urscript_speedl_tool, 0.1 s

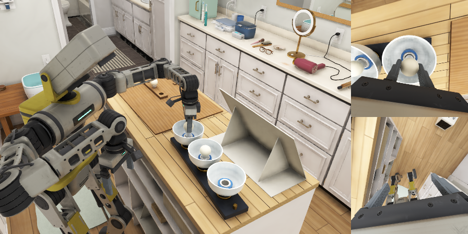R -172 670 674, 0 100 0, -40 0 -91, 110. L 58 748 1061, 0 100 0, -7 0 100, 42. Base. Camera 881, 0 55 83, 100 0 0

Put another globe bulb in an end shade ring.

speedl(in_tool([0.000, 0.000, 0.000, 0.00, 0.00, 0.00]), a=5) # right
rq_move(0) # right
speedl(in_tool([-0.001, -0.002, 0.030, 0.00, 0.00, 0.00]), a=5) # left
rq_move(181) # left
set_base([0.000, 0.000, 0.00])
